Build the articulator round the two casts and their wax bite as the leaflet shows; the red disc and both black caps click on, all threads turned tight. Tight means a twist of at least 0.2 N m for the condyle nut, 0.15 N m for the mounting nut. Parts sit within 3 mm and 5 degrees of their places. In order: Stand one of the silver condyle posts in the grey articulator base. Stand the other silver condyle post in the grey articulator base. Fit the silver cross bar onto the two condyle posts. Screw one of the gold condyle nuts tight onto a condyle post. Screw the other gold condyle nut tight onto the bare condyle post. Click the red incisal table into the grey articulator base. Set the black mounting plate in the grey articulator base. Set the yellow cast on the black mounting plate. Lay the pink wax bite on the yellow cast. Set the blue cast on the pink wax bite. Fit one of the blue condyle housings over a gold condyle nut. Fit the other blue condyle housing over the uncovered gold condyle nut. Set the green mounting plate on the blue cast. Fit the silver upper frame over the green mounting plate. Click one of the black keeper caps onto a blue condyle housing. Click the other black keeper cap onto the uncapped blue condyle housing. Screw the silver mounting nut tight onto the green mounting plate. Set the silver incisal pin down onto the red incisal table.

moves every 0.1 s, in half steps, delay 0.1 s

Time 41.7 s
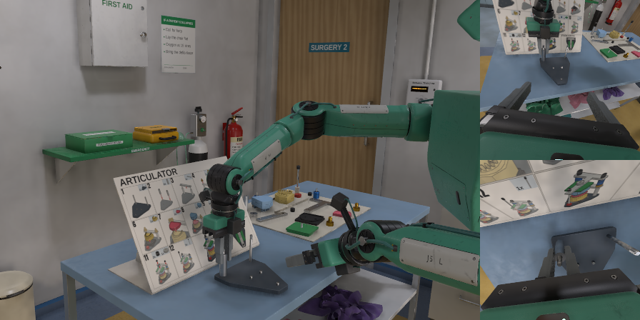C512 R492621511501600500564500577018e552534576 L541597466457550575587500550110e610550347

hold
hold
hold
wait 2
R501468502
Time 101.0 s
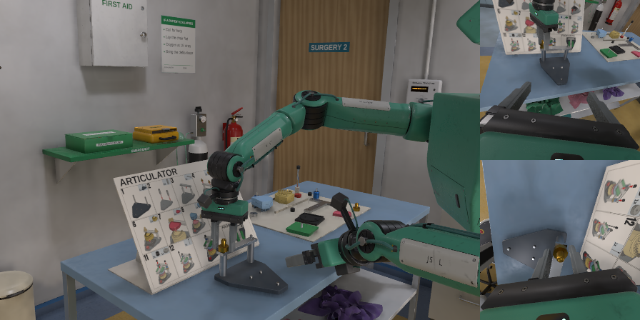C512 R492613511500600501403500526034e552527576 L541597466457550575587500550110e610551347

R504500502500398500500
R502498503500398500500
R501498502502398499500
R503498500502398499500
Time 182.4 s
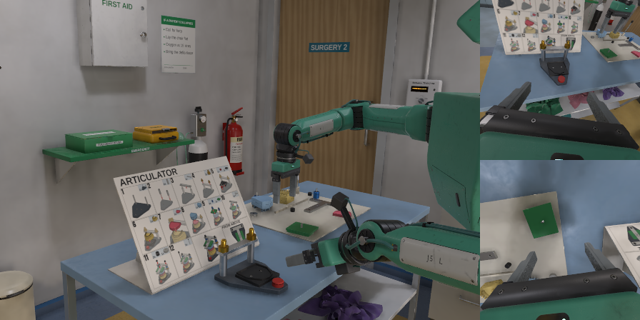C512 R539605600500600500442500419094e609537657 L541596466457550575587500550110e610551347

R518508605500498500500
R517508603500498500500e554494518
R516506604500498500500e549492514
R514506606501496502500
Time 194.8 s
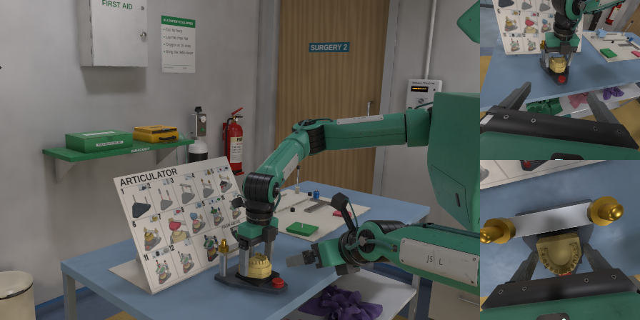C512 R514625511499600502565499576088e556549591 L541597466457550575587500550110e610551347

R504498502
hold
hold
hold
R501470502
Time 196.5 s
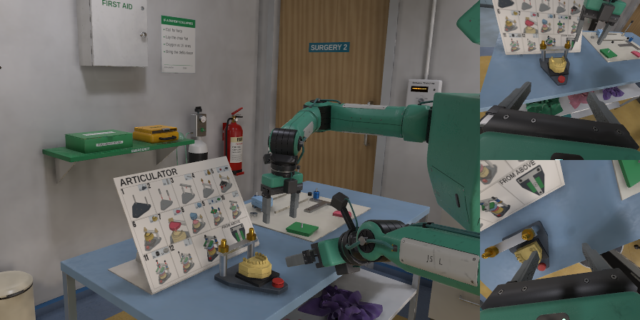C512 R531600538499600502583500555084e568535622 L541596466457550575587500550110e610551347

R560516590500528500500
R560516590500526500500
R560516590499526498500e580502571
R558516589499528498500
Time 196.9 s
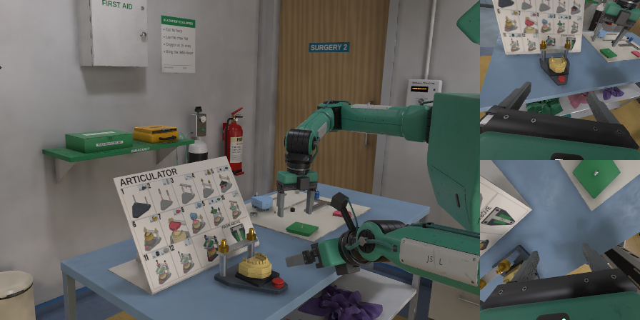C512 R543603555499600502592501539084e584537640 L541597466457550575587500550110e610551347

R558518589500528500500
R560518590500526500500
R558516589500526500500
R558516589500526500500
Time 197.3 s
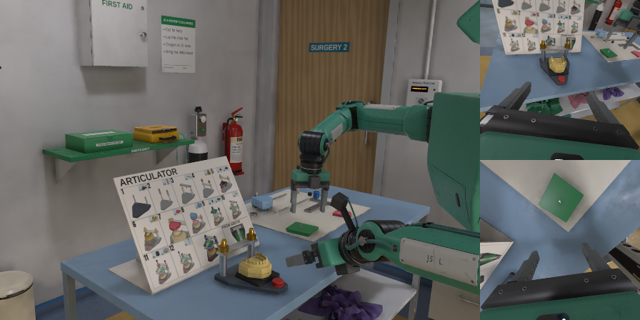C512 R556607574499600501598501519084e606538655 L541597466457550575587500550110e610551347

R558516589500526500500
R558516589499526498500
R560516587499526498500
R558516589500528500500
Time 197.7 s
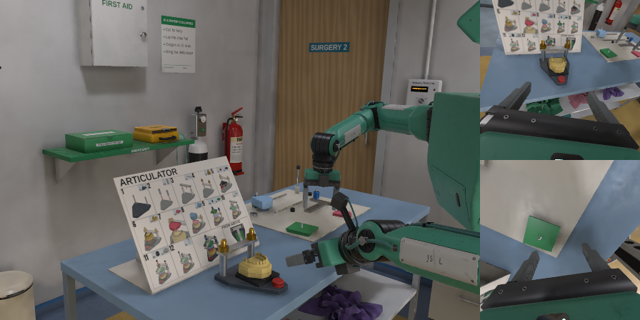C512 R570611597499600500600501496084e632538664 L541596467457550575587500550110e610551347

R558516589502528499500
R559516586502526499500
R559516586500526500500
R558516589500526500500e601488489
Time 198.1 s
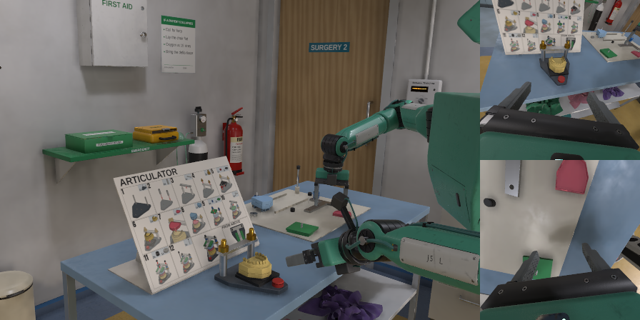C512 R582615616500600500597500476084e657536666 L541596467457550575587500550110e610551347

R558516589500526500500e594492484
R557516582500526500500e580492482
R552516576500524500500e568492481
R538522556500516500500
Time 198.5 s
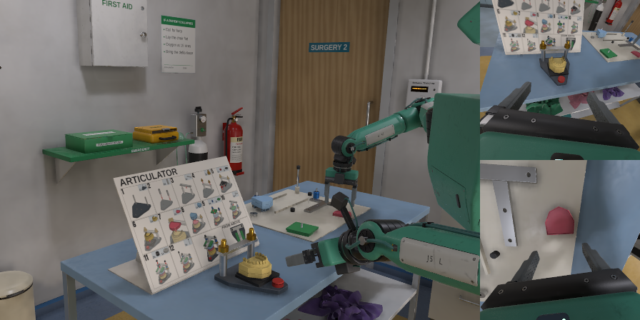C512 R595619635500600500590500457084e678533662 L541596467457550575587500550110e610551347

R523524533500510500500
R510514515
R505504504
hold
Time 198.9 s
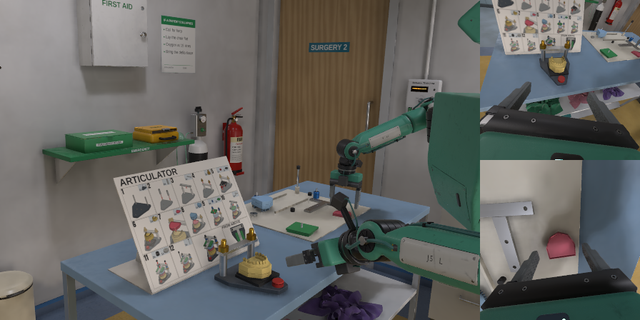C512 R600623644500600499586500449084e685532660 L541597467457550575587500550110e610551347

hold
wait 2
R500498497
R499498496
hold
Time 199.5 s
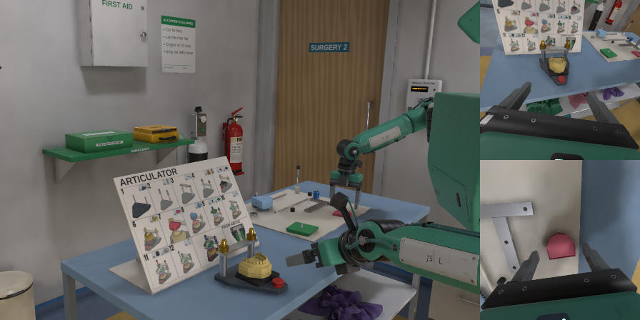C512 R601624644500600500586500449084e685532660 L541596467457550575587500550110e610551347

hold
R501518494500502500500
R500536493
R499536496
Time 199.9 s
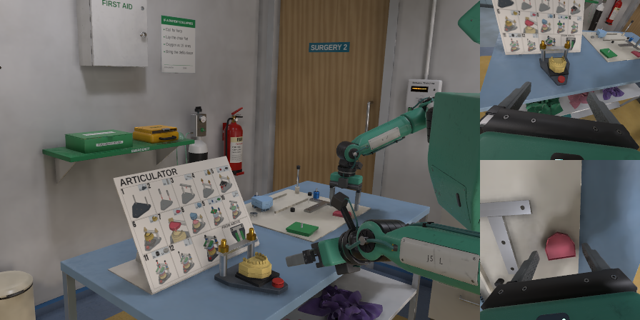C512 R600625643500600500586500448084e683532661 L541596467457550575587500550110e610551347

R500528497
R502516499
hold
hold
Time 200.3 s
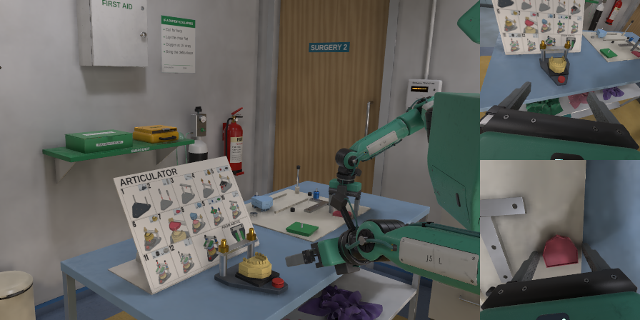C512 R600632643500600500585500448084e679532662 L541597467457550575587500550110e610551347

R502496499501500502460
R502498499501500502460
R502498499500500500460
R502498499500500500460
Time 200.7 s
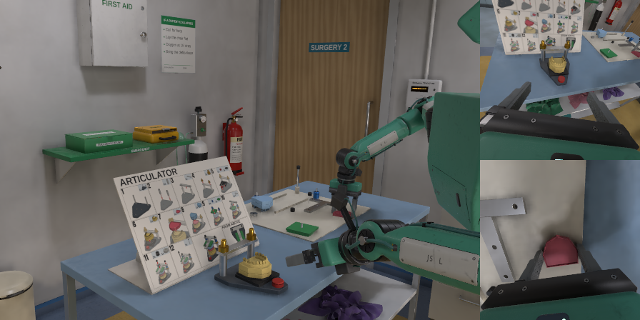C512 R600632643500600500585500448065e680532662 L541596467457550575587500550110e610551347

R502498499500500500490
R503498498500500500490
R502498499500500500490
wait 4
R498470494500502500500
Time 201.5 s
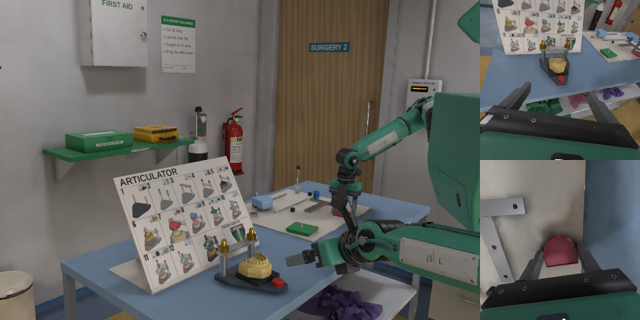C512 R600632643500600500585500448065e680532662 L541596467457550575587500550110e610551347

R494444485500506500500
R477442457500514500500e488512504
R458456431500524500500
R446470418500530500500
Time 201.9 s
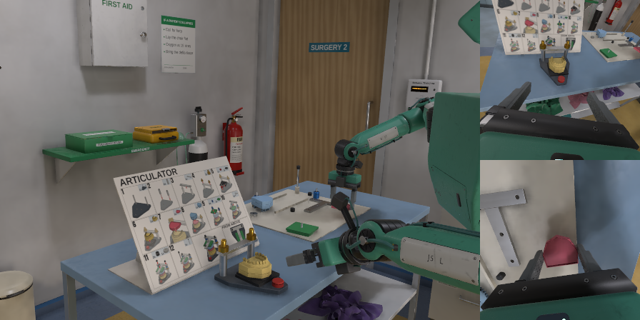C512 R596622636500600500581500441065e680533661 L541596467456550575587500550110e610551347

R443478413500534500500
R443480410500534500500
R445480409498532501500
R445480409498532501500
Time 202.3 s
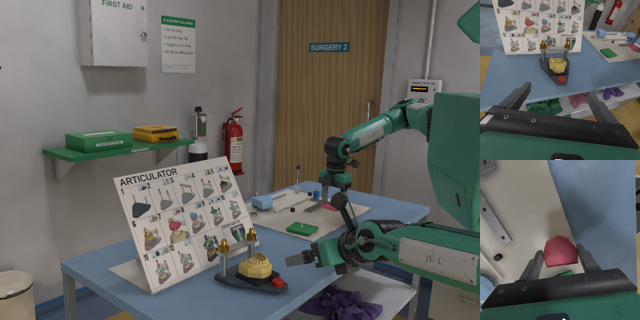C512 R583617617500600500564500423065e661536665 L541597467457550575587500550110e610551347

R445480409500534500500
R443480410500534500500e375506486
R443480410500534500500e378500481
R444480412498534501500e379498469
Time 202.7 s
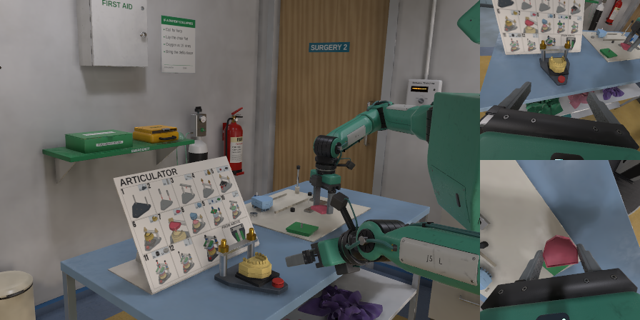C512 R571613597500600501542500409065e635538664 L541597467457550575587500550110e610551347

R446480411498534501500
R446480411498532501500
R443480410500532500500
R443480410500534500500
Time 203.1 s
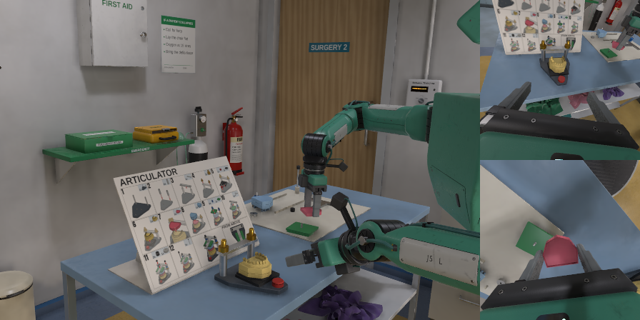C512 R558609578500600500518500402065e609538657 L541596466457550575587500550110e610551347

R443478410500534503500
R446480411500534503500e409492435
R447480412500534500500e413492427
R444478412500532500500e420500422
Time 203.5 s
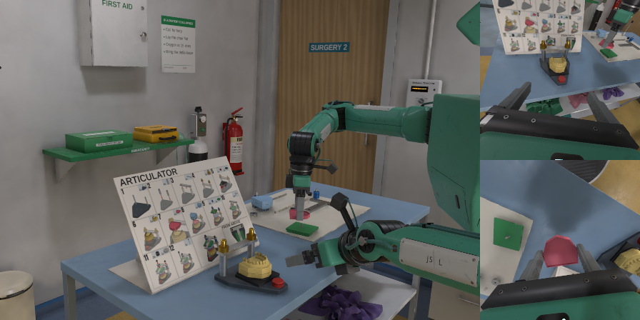C512 R545605558500600501491501400065e587537643 L541597466457550575587500550110e610551347

R444480412498532501500e427496422
R446486414498534501500
R444484412498534501500
R444488412500532503500
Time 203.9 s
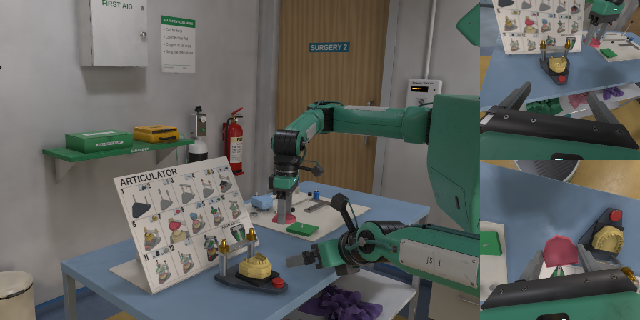C512 R532601538501600500466500406065e571537625 L541597466457550575587500550110e610552347

R445496414501532502500
R445500414500532500500
R449508418498532501500
R460526438500524503500
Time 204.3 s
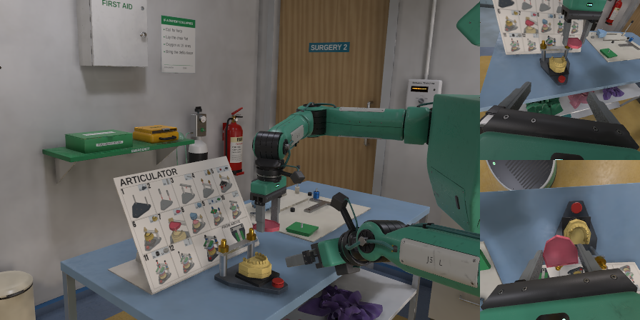C512 R519601518501600501444501417065e559537605 L541597466457550575587500550110e610551347

R474542460500516503500
R488548484
R496542498498502501500
R502524503
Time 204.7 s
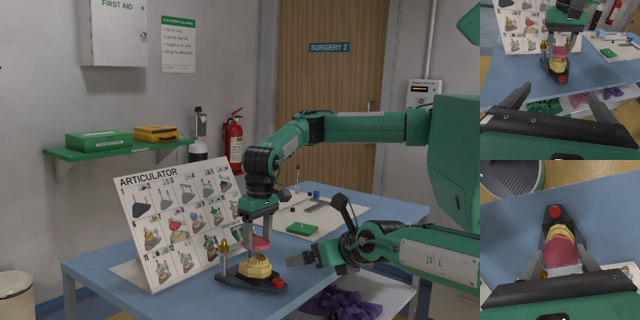C512 R514610510500600501435501424065e555542593 L541597466457550575587500550110e610551347

R504508502
hold
hold
hold
hold
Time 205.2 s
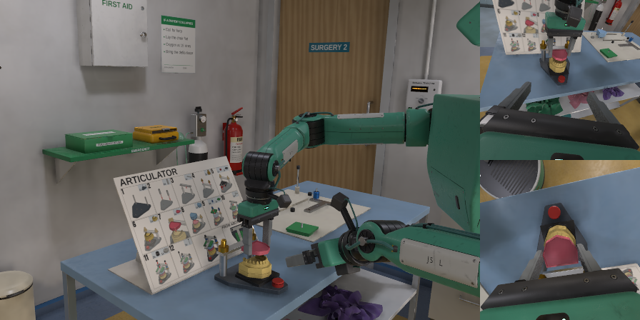C512 R514612510500600500435500424065e555544593 L541597466457550575587500550110e610551347

R502498503
R502496506
hold
R502498503
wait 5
R503512500
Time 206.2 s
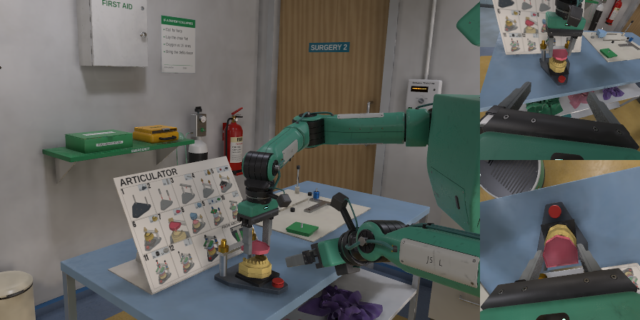C512 R514612511500600500435500424065e555544593 L541597466457550575587500550110e610551347

R503526500502500499500
R503526500
R501518502
R501510502
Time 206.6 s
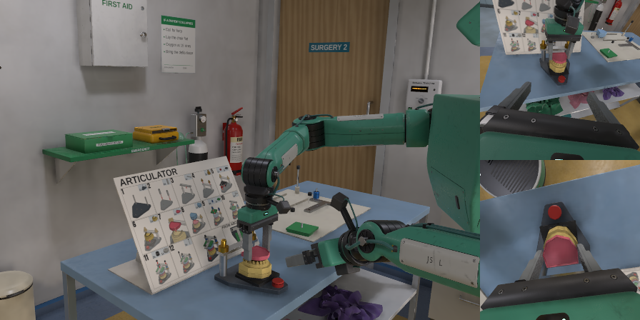C512 R514616511501600501435502424065e555546592 L541597466457550575587500550110e610551347

hold
hold
hold
R503500500500500500513
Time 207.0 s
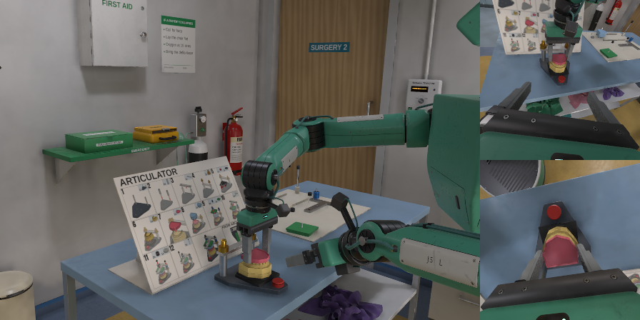C512 R514618511501600501435501424065e555547592 L541597466457550575587500550110e610551347

hold
hold
hold
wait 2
R502468503
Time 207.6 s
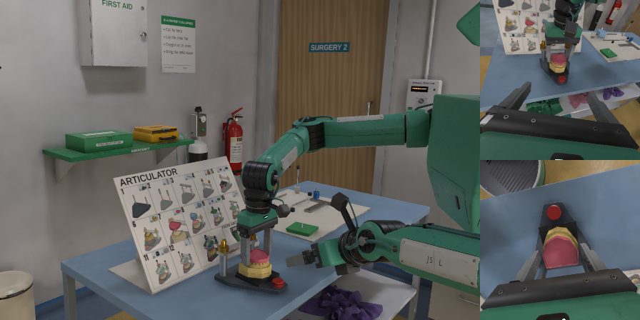C512 R514618511501600501435501424078e555547592 L541597466457550575587500550110e610551347

R502438503500498500516
R505422511
R510424525500494500500
R515444556500486500500
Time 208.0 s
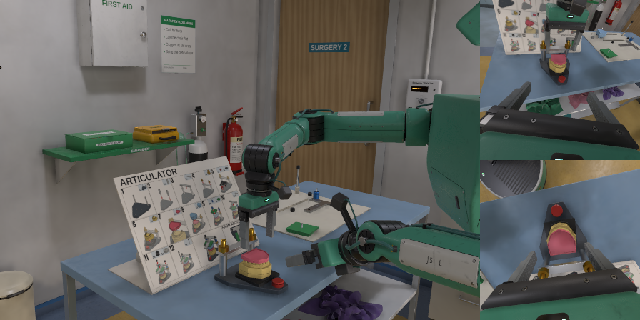C512 R515605512501600501437501423094e555542594 L541597466457550575587500550110e610551347

R523468587499478498500
R525484603499474498500
R524488606500472500500
R524490606500472500500
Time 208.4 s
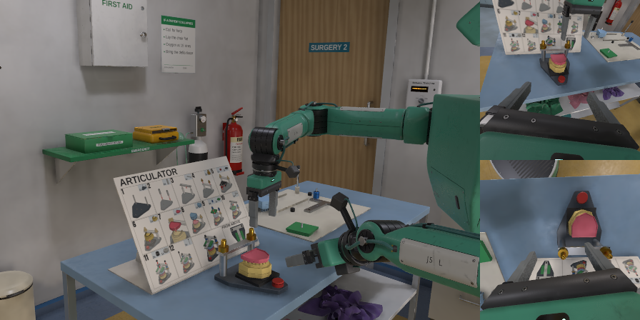C512 R518599528501600501448501414094e561537610 L541597466457550575587500550110e610551347

R523490604500472500500
R520492604500472500500
R517492606500472500500e556492571
R515492607500474500500e559492566
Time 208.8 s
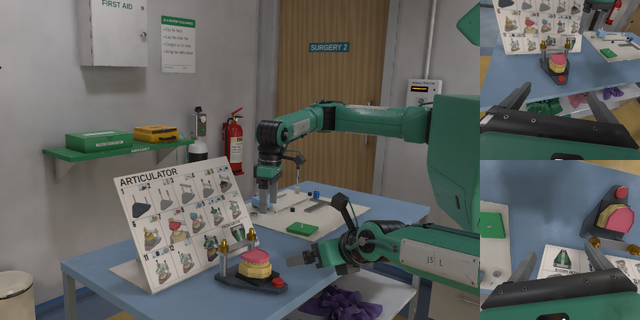C512 R523597554500600500471500404094e573536628 L541597466457550575587500550110e610551347

R514492606500474500500e560496560
R514494606502472499500e561498555
R512498607502472499500e559496549
R508506605500472500500
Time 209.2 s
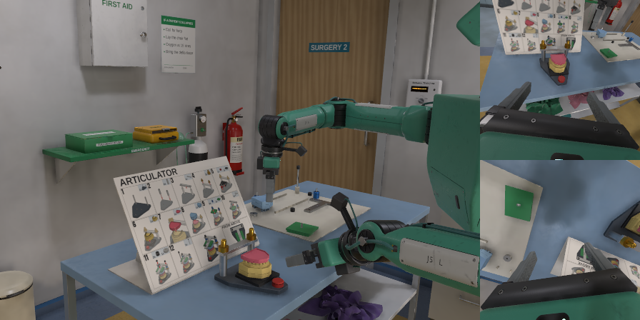C512 R526596577500600501492501400094e588535643 L541597466457550575587500550110e610551347

R507514606500474500500
R504520605500474500500
R503522604500472500500
R503524604500472500500
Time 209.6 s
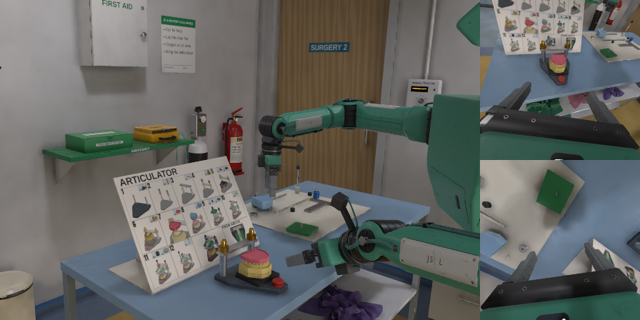C512 R527599600500600500513500401094e601536652 L541596466457550575587500550110e610551347

R500522603500474500500
R497522603501474502500
R496524601501474502500e525504511
R495522602500472500500e517502507
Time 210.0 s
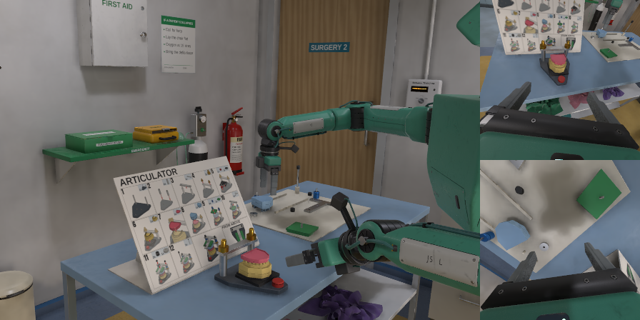C512 R526604621500600500530500405094e611538657 L541596467457550575587500550110e610551347

R493522601500472500500e511502505
R493522596501474502500
R492522589501478502500
R495524565501484502500
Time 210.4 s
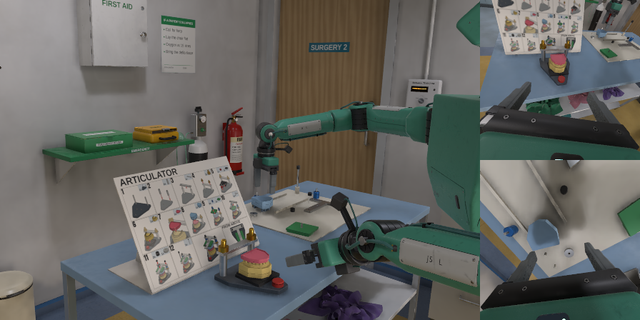C512 R524610645500600499551499414094e615539659 L541597467457550575587500550110e610551347

R498526538501490502500
R499516516
hold
hold
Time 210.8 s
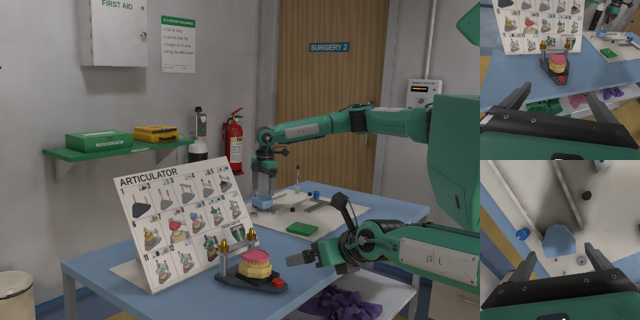C512 R523615653500600500557500418094e614541659 L541596467457550575587500550110e610551347

hold
hold
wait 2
R502498496
hold
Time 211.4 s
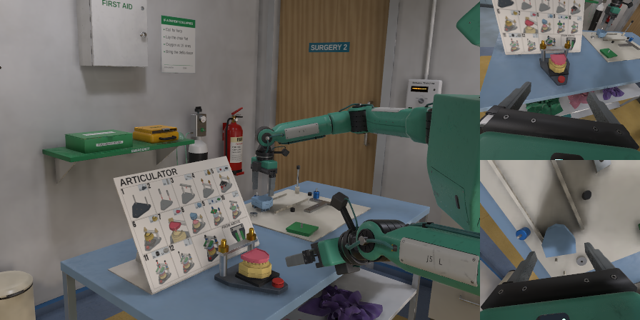C512 R523615653500600500556500417094e614541659 L541596467457550575587500550110e610551347

hold
hold
R504516502
R506532505
R506536505
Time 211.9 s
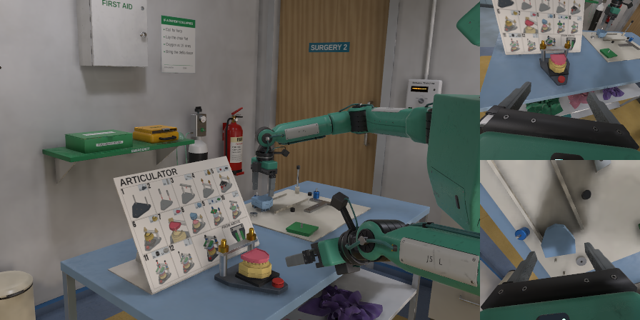C512 R523616653500600500556500417094e614541659 L541596467457550575587500550110e610551347

R504534502
R501530502
R502526499
R502514499500498500500
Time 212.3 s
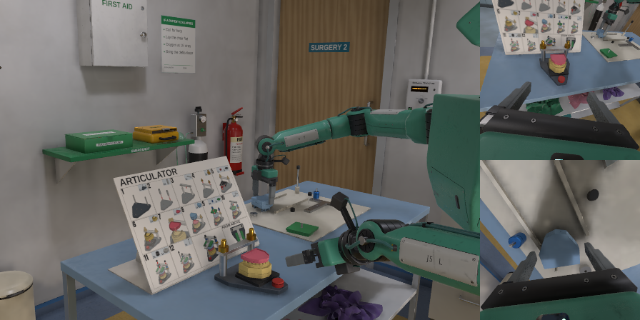C512 R524624654500600500556500417094e614544658 L541596467457550575587500550110e610551347

hold
hold
R502498499500500500460
R502498499500500500460
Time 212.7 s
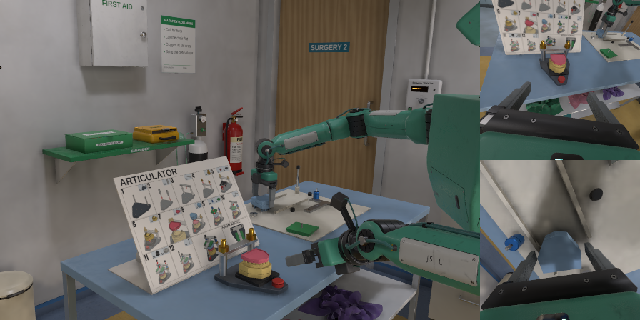C512 R524626654500600500557500418094e613545658 L541596467457550575587500550110e610551347

R502498499500500500460
R502498499501500502490
R502498499501500502490
R502498499500500500490
